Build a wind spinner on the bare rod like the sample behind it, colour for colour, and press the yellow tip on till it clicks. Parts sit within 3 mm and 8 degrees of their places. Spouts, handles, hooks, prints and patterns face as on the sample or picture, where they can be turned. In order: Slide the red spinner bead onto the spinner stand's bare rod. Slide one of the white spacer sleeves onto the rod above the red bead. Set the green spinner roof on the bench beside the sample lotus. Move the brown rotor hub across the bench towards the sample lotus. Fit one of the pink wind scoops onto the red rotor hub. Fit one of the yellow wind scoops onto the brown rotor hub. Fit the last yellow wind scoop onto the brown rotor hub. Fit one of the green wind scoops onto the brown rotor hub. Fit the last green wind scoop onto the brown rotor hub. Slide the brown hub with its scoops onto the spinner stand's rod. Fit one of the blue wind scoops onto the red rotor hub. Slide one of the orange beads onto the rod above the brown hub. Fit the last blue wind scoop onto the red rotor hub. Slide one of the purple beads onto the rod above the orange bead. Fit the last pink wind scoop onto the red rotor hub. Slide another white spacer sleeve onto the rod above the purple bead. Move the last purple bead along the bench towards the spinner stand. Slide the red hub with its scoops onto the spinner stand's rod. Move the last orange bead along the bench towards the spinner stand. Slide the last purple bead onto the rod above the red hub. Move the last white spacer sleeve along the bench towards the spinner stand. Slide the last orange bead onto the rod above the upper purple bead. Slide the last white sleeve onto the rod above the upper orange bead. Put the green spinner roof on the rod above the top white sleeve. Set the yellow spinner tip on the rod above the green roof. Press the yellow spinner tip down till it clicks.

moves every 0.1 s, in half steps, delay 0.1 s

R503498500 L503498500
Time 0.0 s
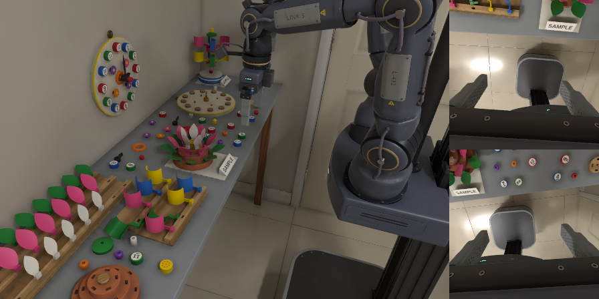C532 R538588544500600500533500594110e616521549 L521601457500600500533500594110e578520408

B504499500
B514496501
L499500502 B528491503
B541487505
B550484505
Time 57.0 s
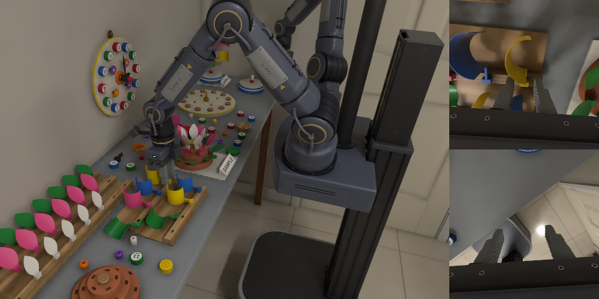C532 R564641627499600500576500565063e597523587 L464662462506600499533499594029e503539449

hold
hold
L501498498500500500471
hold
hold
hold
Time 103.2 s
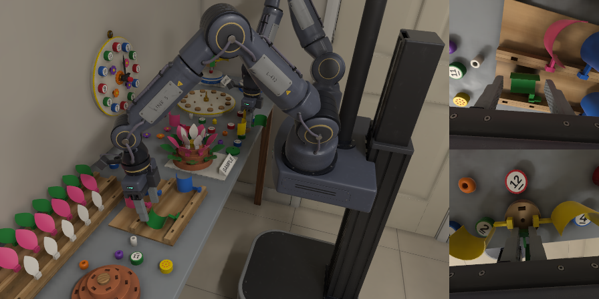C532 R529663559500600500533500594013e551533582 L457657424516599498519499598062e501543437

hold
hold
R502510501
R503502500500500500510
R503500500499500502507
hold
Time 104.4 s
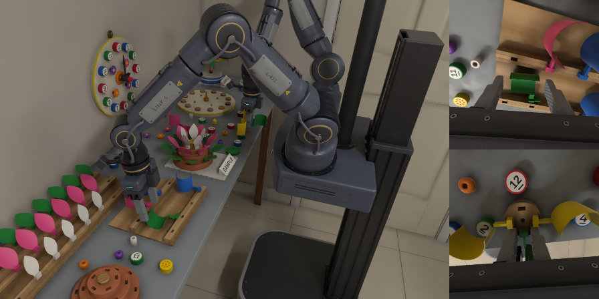C532 R529663559501600499533500594020e551533583 L457657425516599498519499598062e502543437

L507514501
L507520501500502503500
L507522501502502504500
L507520501
L506518500
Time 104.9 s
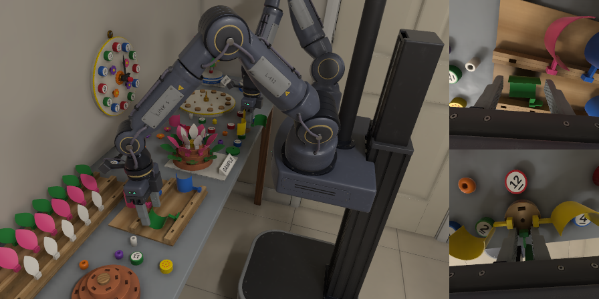C532 R529663559501600499533500594020e551533583 L458662425514599499520498598062e501545435

L504516501
L503512500
hold
L503500500
L503498500499500502460
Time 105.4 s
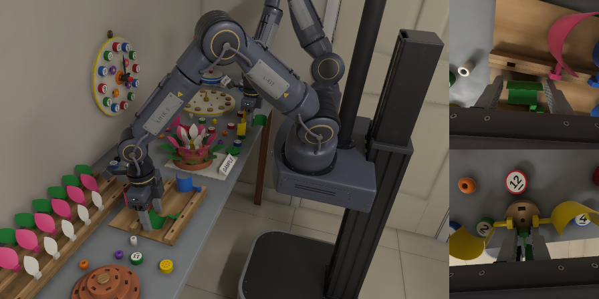C532 R529663559501600499533500594020e551533583 L459665424514599499520498598062e499546435

L503498500499500502460
L502498501500500500460
hold
hold
L503498500500502500460
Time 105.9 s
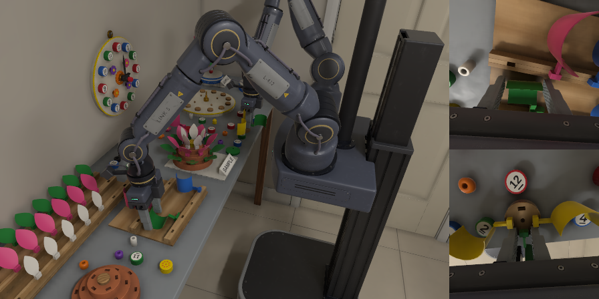C532 R529663559501600499533500594020e551533583 L459665424513599499520498598048e499546435

L503498500500502500490
L503500500500500500490
L503500500500500500490
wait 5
R503488500 L503488500
R503474500 L503474500
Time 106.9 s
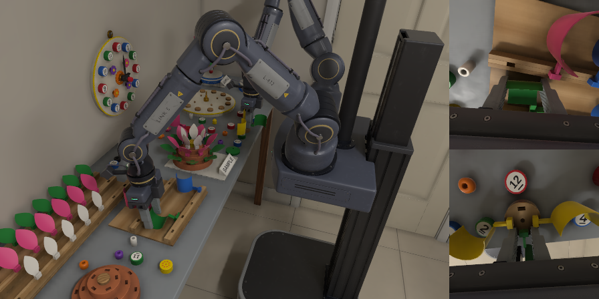C532 R529663559501600499533500594020e552533583 L459665424513599499521498598047e500546435

R503450500 L502458501
R500432497502496501510 L503448503500498500500
R493430489506486505500 L505432507500494497500
R486436483509476508500 L508424515497488495500
R484454479511470509500 L515440526495480490500
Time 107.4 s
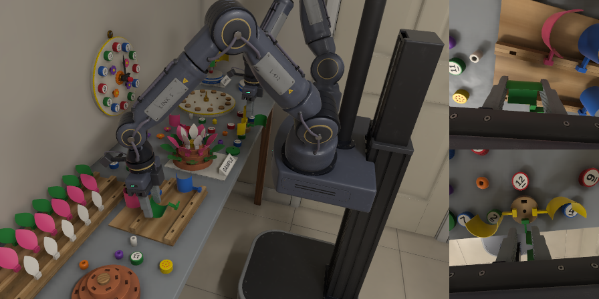C532 R528648558498600502526498596030e568525582 L459651425515599499518498598047e507537437

R484472479511468509500 L521466534496474486500
R482480477511468509500 L523478538496470483500
R481480476511468512500 L525484539493468484500
R482478475511468512500 L523486541494468485500
R484478476512468510500 L523486541496468483500
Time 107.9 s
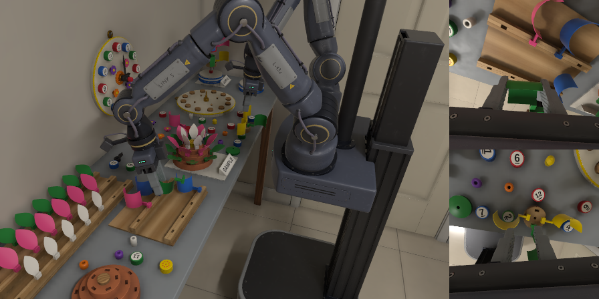C532 R523640551486598511497489599030e570523578 L465643435528596499491503600047e508536443

R482478475512468510500 L523486541496468483500
R482480475511468509500e498500496 L523486541494470485500
R484480476511468509500e498500496 L523484541494470485500e495502527
R482478477511468512500e499498492 L523484541493468484500
R484478476511468512500 L523484541494470485500
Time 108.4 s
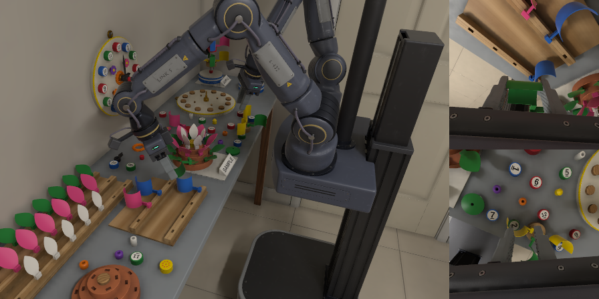C532 R517634544473595515468476592030e570522576 L471639446542591505463512592047e507536449

R482478475512468510500 L523484541496470483500
R482478475512470510500 L523484541496468483500
R482478475512468510500 L522484542494468485500
R483478473511468509500 L522486542494470485500
R483476473509468511500 L522486542494470485500
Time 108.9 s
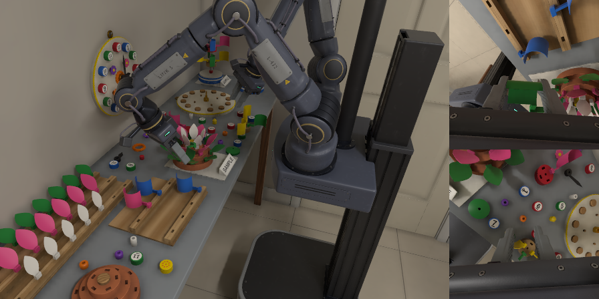C532 R512629537459590515445462575030e570521573 L476635458552584514440524576047e507536453

R483476473511468512500 L523484541494468485500
R483478473512468510500 L523484541494468485500
R483478473512468510500 L521484541496470483500
R481478473511468512500 L519484542496470483500
R483478473509470511500 L519484542494470485500
